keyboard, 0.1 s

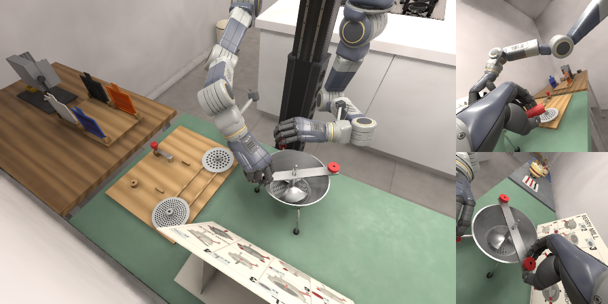R 48 536 376, 0 100 0, 72 0 -69, 31, tips 15 24 124, 24 70 125, 6 70 125, -10 40 66, -21 39 59. L 144 567 554, -70 66 25, 70 70 11, 17, tips 16 -31 124, 21 -63 125, 4 -63 125, -13 -62 122, -28 -61 109. Base. Camera 710, -4 76 65, 100 5 0

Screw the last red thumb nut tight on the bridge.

R> x6 thumb 0 3 0 index 0 -2 0 middle 0 -3 0 L> x15
